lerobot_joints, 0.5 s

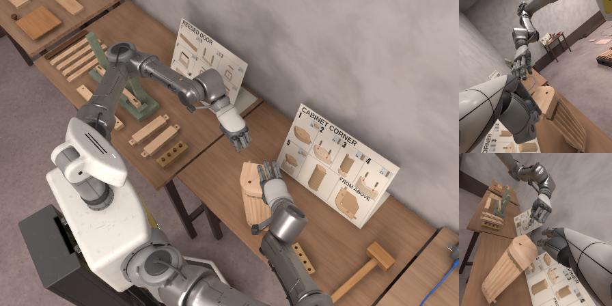R joints 91 84 -113 144 33 -13 48, 458 -132 370, 9 23 -97, 38 89 24, 40, tips 29 98 108, 26 148 112, 4 160 116, -18 152 109. L joints 54 63 -48 134 95 -49 -13, 481 73 371, 0 -24 -97, -3 97 -24, 0, tips 22 -48 87, 19 -52 135, 7 -47 80, -11 -44 71. Torso joints 835. Camera 145 -606 1572, 21 48 -85, 83 -55 -10
{"right_j1.pos": 91.4, "right_j2.pos": 84.3, "right_j3.pos": -113.4, "right_j4.pos": 144.3, "right_j5.pos": 33.4, "right_j6.pos": -12.6, "right_j7.pos": 48.4, "right_grip.pos": 38, "right_thumb_x.pos": 28.7, "right_thumb_y.pos": 98.1, "right_thumb_z.pos": 107.9, "right_index_x.pos": 26.3, "right_index_y.pos": 148.3, "right_index_z.pos": 111.7, "right_middle_x.pos": 4.4, "right_middle_y.pos": 160.0, "right_middle_z.pos": 115.6, "right_ring_x.pos": -18.2, "right_ring_y.pos": 151.8, "right_ring_z.pos": 109.2, "left_j1.pos": 53.5, "left_j2.pos": 63.4, "left_j3.pos": -48.1, "left_j4.pos": 134.3, "left_j5.pos": 95.2, "left_j6.pos": -49.3, "left_j7.pos": -13.2, "left_grip.pos": 0, "left_thumb_x.pos": 22.5, "left_thumb_y.pos": -47.6, "left_thumb_z.pos": 86.9, "left_index_x.pos": 18.5, "left_index_y.pos": -52.0, "left_index_z.pos": 134.5, "left_middle_x.pos": 6.6, "left_middle_y.pos": -47.1, "left_middle_z.pos": 80.3, "left_ring_x.pos": -10.8, "left_ring_y.pos": -43.8, "left_ring_z.pos": 71.3, "t1.pos": 834.8}

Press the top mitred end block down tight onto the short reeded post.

{"right_j1.pos": 91.4, "right_j2.pos": 84.4, "right_j3.pos": -113.4, "right_j4.pos": 144.3, "right_j5.pos": 33.4, "right_j6.pos": -12.5, "right_j7.pos": 48.4, "right_grip.pos": 0, "right_thumb_x.pos": 22.5, "right_thumb_y.pos": 47.8, "right_thumb_z.pos": 88.3, "right_index_x.pos": 17.9, "right_index_y.pos": 53.9, "right_index_z.pos": 134.3, "right_middle_x.pos": 6.2, "right_middle_y.pos": 47.1, "right_middle_z.pos": 80.8, "right_ring_x.pos": -10.9, "right_ring_y.pos": 42.8, "right_ring_z.pos": 76.0, "left_j1.pos": 53.5, "left_j2.pos": 63.4, "left_j3.pos": -48.1, "left_j4.pos": 134.3, "left_j5.pos": 95.2, "left_j6.pos": -49.3, "left_j7.pos": -13.1, "left_grip.pos": 0, "left_thumb_x.pos": 22.7, "left_thumb_y.pos": -47.5, "left_thumb_z.pos": 86.9, "left_index_x.pos": 18.4, "left_index_y.pos": -51.6, "left_index_z.pos": 134.9, "left_middle_x.pos": 6.6, "left_middle_y.pos": -47.1, "left_middle_z.pos": 80.2, "left_ring_x.pos": -10.8, "left_ring_y.pos": -43.8, "left_ring_z.pos": 71.2, "t1.pos": 834.8}
